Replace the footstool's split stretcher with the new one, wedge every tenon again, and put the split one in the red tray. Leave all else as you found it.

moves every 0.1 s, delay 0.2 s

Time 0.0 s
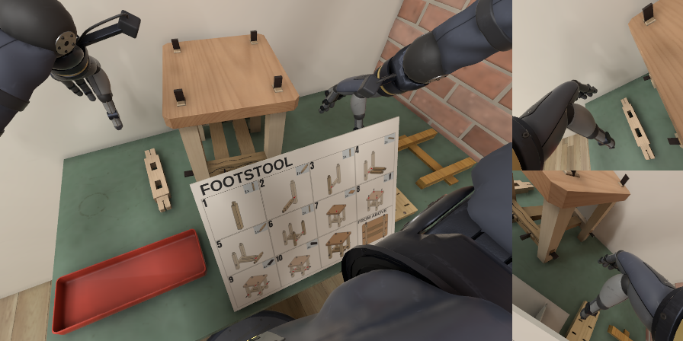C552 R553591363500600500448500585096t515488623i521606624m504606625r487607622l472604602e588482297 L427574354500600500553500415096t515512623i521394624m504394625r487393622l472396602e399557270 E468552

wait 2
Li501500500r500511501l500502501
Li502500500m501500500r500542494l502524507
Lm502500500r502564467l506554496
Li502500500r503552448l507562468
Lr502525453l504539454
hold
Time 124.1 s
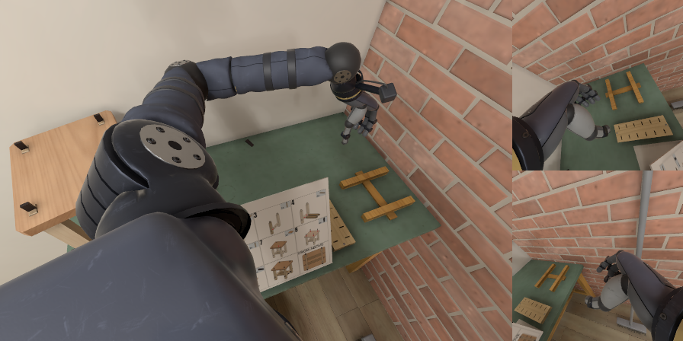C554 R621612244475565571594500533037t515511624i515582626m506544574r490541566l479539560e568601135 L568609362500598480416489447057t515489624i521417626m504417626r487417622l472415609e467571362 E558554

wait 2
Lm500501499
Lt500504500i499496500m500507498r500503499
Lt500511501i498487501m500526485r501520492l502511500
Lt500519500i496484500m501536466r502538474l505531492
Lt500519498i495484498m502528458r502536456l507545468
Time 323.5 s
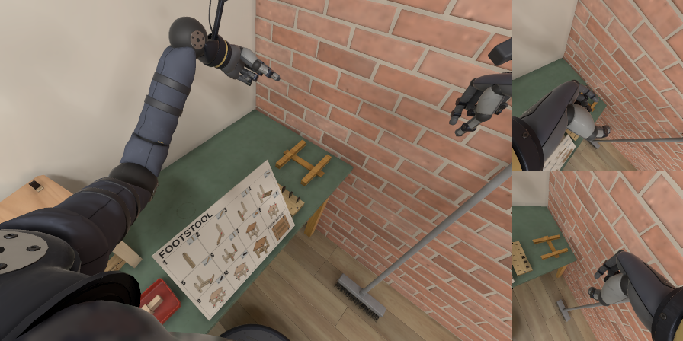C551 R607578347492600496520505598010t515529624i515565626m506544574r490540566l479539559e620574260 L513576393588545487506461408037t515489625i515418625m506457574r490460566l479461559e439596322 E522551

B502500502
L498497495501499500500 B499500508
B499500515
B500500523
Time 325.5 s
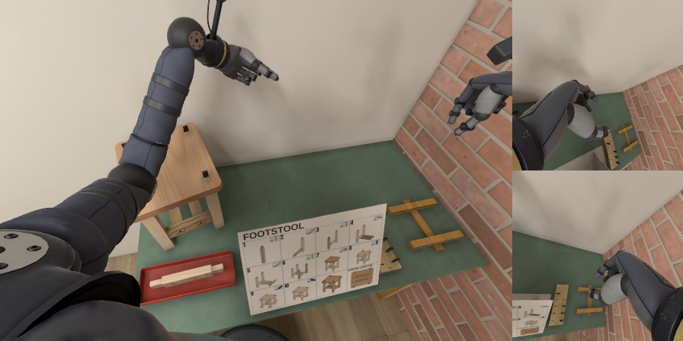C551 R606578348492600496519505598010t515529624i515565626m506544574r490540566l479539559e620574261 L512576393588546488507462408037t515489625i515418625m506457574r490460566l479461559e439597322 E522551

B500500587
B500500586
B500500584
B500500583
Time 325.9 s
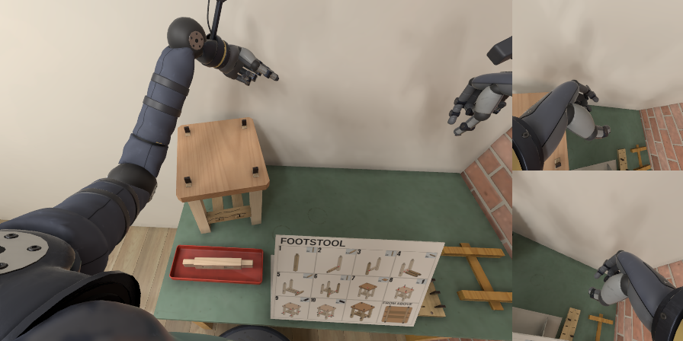C551 R606578348492600496519505598010t515529624i515565626m506544574r490540566l479539559e620574261 L512576393588545488507462408037t515489625i515418625m506457574r490460566l479461559e439597323 E522551

B500500581
B500500578
B500500574
B500500570
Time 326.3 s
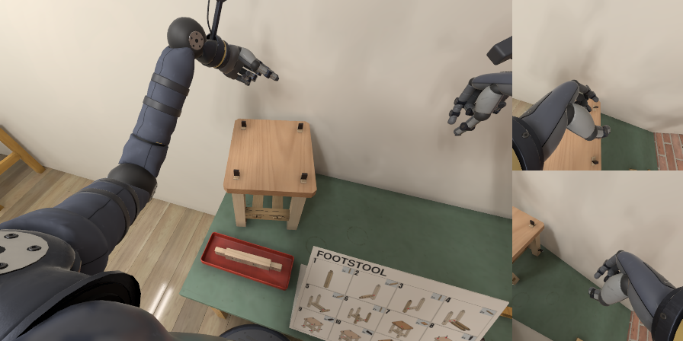C551 R606578348492600496519505598010t515529624i515565626m506544574r490540566l479539559e620574261 L512576393588545488507462408037t515489625i515418625m506457574r490460566l479461559e439597322 E522551

L501499499 B500500566
B500500561
B500500556
R501500499 B500500550
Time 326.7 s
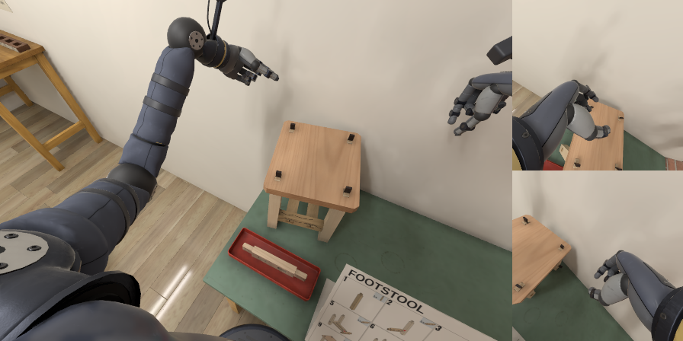C551 R606578348492600496519505598010t515529624i515565626m506544574r490540566l479539559e620574261 L512576393588545488507462408037t515489625i515418625m506457574r490460566l479461559e439597322 E522551

L501500500 B500500544
B500500538
R501500499 B500500532
L501499499 B500500526
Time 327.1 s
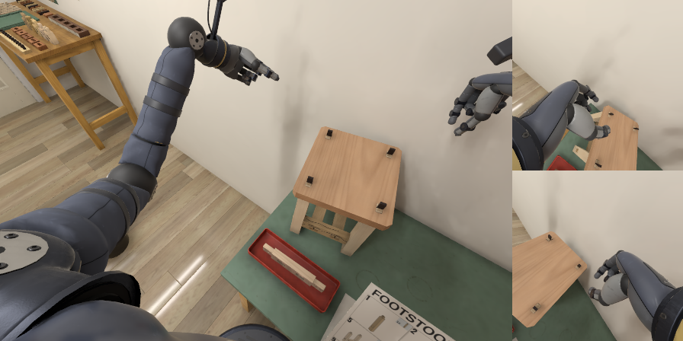C551 R606578348492600496519505598010t515529624i515565626m506544574r490540566l479539559e620574261 L512576393588545488507462408037t515489625i515418625m506457574r490460566l479461559e439597323 E522551

R501500499 B500500519
L502500499 B500500512
R502499499500501500500 B500500505
hold
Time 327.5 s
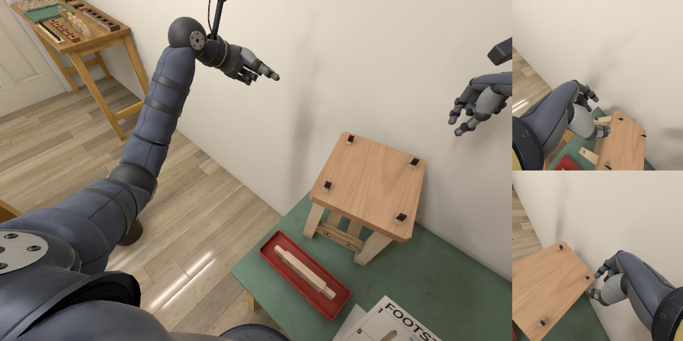C551 R607578347492600496519505598010t515529624i515565626m506544574r490540566l479539559e620574261 L513576393588545488507462408037t515489625i515418625m506457574r490460566l479461559e439597323 E522551

R501500499
hold
hold
hold
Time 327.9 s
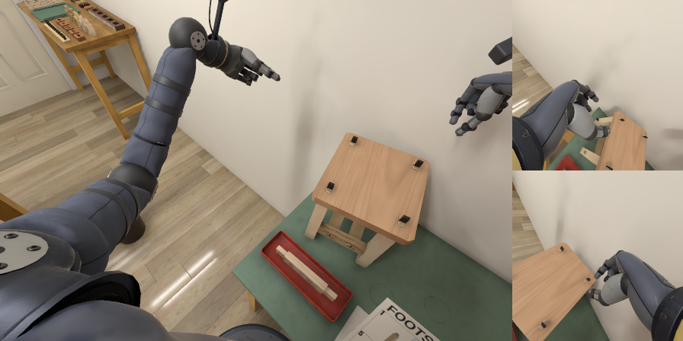C551 R607578347492600496520505598010t515529624i515565626m506544574r490540566l479539559e620574261 L513576393588546488507462408037t515489625i515418625m506457574r490460566l479461559e439597323 E522551

E493500
E470502
E438504
E407506
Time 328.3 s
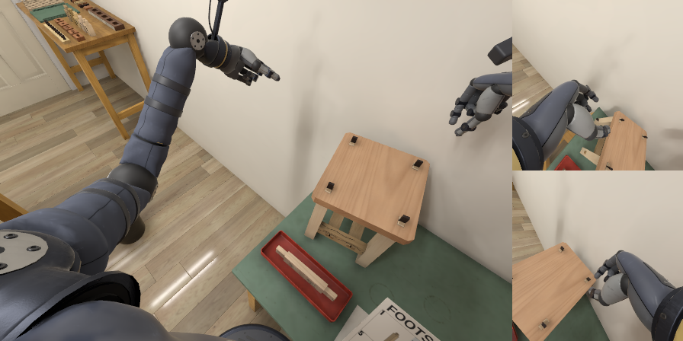C551 R605578349492600496518505598010t515529624i515565626m506544574r490540566l479539559e620574262 L511576393588545489508462408037t515489625i515418625m506457574r490460566l479461559e438597322 E521551

E390507
E393507
E417505
E451503
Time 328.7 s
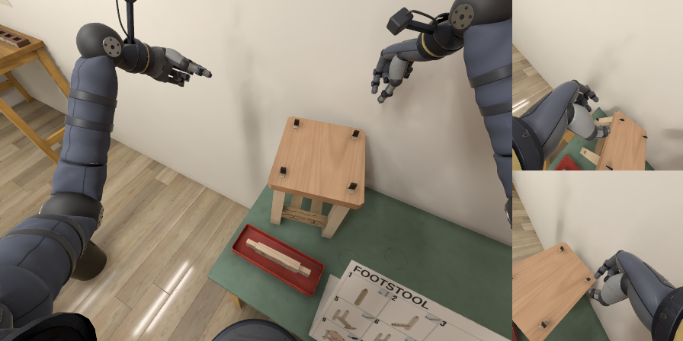C553 R564577375493600494487505599010t515529624i515565626m506544574r490540566l479539559e605574298 L460575388587546517536462415037t515489625i515418625m506457574r490460566l479461559e413596298 E503553

hold
hold
hold
hold
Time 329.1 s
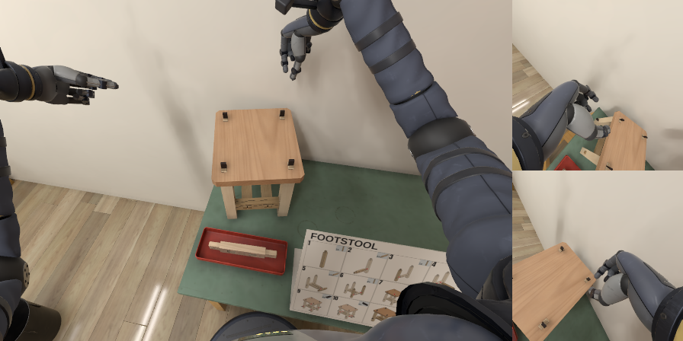C554 R522577387495600492460505591010t515529624i515565626m506544574r490540566l479539559e582573324 L419575371579546541559462428037t515489625i515418625m506457574r490460566l479461559e399596271 E487554

hold
hold
R493507494500502501500
R485515487501504502500
R478522481501505503500
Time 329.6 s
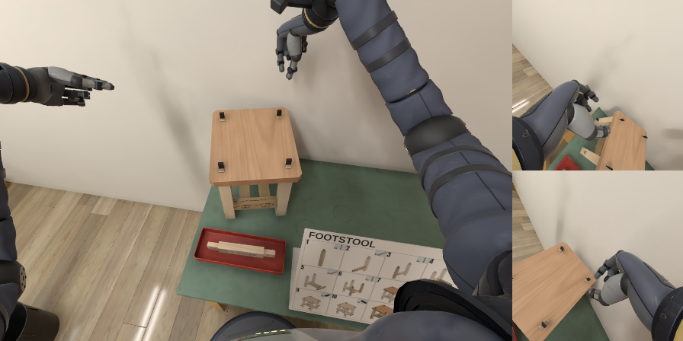C554 R520577387495600492459505591010t515529624i515565626m506544574r490540566l479539559e582573325 L418575370579546541559462429037t515489625i515418625m506457574r490460566l479461559e398596270 E486554

R475525479501506504500
R472528477501507504500
R471529476501508504500
R470529475501508504500
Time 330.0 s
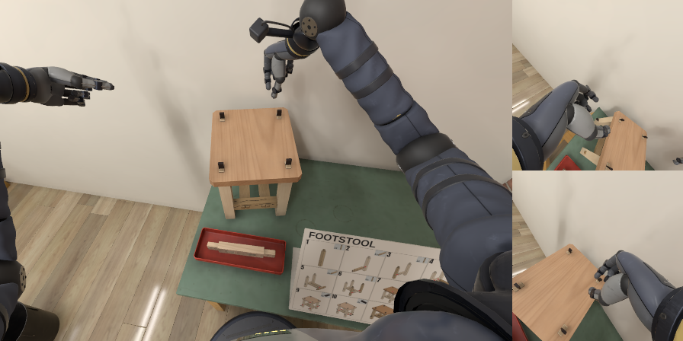C554 R511587379490599495467502594010t515529624i515565626m506544574r490540566l479539559e580581322 L418575370579546541559462429037t515489625i515418625m506457574r490460566l479461559e398596270 E486554

R470530475501507504500
R470530475501507505500
R470530475501508505500
R471528476501508504500
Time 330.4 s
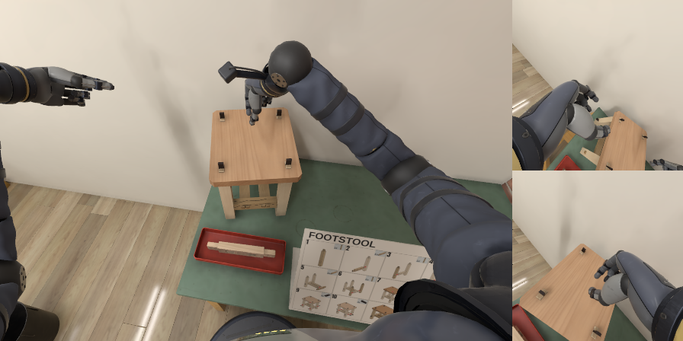C554 R498600369483599498478499597010t515529624i515565626m506544574r490540566l479539559e576591317 L418575370579546541559462429037t515489625i515418625m506457574r490460566l479461559e398596270 E486554

R473527478501507504500
R476524480501506503500
R480520483501505503500
R484516486501504502500
